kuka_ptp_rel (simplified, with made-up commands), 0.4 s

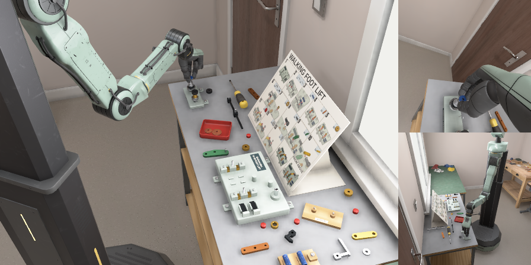R joints 12 16 88 9 -66 -13, 685 -77 89, 3 0 -100, 100 2 3, 12, tips 19 40 149, 31 71 150, 9 72 150, -13 50 71. Torso joints 735. Base. Camera -578 -664 965, 70 31 -65, 37 -93 -5

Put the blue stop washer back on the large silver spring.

PTP_REL {A1 -0.07, A2 -0.21, A3 -0.91, A4 0.03, A5 1.13, A6 -0.12}
GRIP(0.0)
SET_thumb({thumb_x 0.3, thumb_y -1.6, thumb_z 0.8})
